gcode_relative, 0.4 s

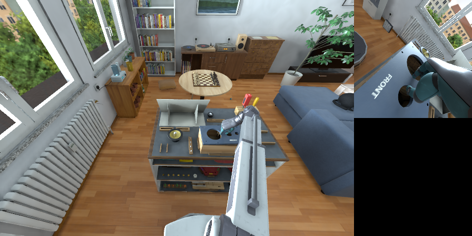R 649 -157 156, 12 -2 -99, -6 100 -2, 3, tips 16 36 121, 16 76 123, 7 33 70, -8 29 64, -17 31 56. Base. Camera 37 172 879, 73 2 -69, 2 -100 0

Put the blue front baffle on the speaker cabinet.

G91 G1 X-0.8 Y-0.3 Z-5.6 A0.4 B-0.1 C-0.9 S0.0
